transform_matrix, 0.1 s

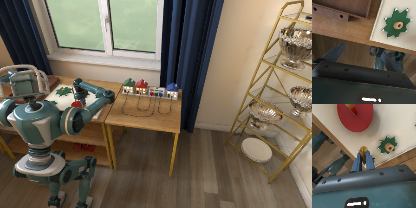R 440 -65 97, 0 -1 -100, 92 -39 0, 12. L 378 412 151, 0 0 -100, 0 -100 0, 110. Base. Camera -747 -815 1147, 77 8 -63, 14 -99 4
right matrix: 0.395 0.919 0.001 0.440 0.919 -0.395 -0.007 -0.065 -0.007 0.004 -1.000 0.097; gripper: 0.012
left matrix: 1.000 0.000 -0.001 0.378 0.000 -1.000 0.000 0.412 -0.001 0.000 -1.000 0.151; gripper: 0.110
base: 0.000 0.000 0.000

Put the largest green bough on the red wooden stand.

right matrix: 0.434 0.901 0.018 0.441 0.900 -0.434 0.037 -0.079 0.041 0.000 -0.999 0.110; gripper: 0.000
left matrix: 1.000 -0.009 0.013 0.388 -0.009 -1.000 0.000 0.408 0.013 -0.001 -1.000 0.149; gripper: 0.070
